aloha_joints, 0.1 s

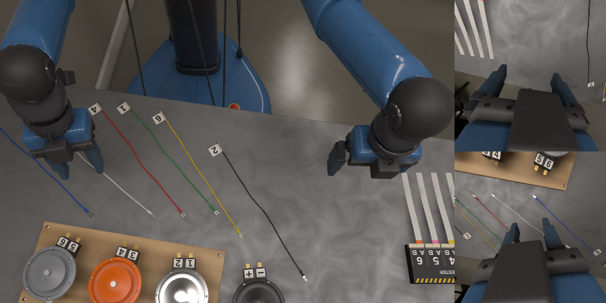R joints -11 13 100 0 -98 -2, 553 -124 102, 25 5 -97, 22 -98 0, 50. L joints 18 23 88 0 -111 -18, 542 367 114, 0 0 -100, 0 -100 0, 94. Torso joints 761. Camera 773 140 775, -36 -1 -93, -3 100 0
[0.316, 0.406, 1.537, 0.000, -1.944, -0.316, 1.00, -0.190, 0.226, 1.742, 0.005, -1.711, -0.029, 0.53, 0.761]

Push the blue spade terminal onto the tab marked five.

[0.316, 0.406, 1.537, 0.000, -1.944, -0.316, 1.00, -0.150, 0.190, 1.750, 0.060, -1.569, -0.150, 0.17, 0.761]
